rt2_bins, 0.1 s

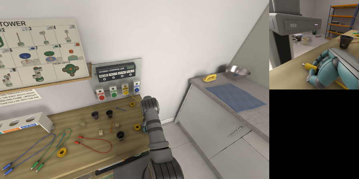R 339 -99 1, -64 -17 -75, -33 94 7, 2, tips 14 28 90, 15 49 92, 5 36 55. Base. Head -20 40. Camera 20 129 745, 72 -26 -64, -34 -94 0

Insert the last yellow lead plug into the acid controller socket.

0 128 128 133 128 128 128 255 128 128 128 128 128 128 128 128 127 128 128 128 128 128
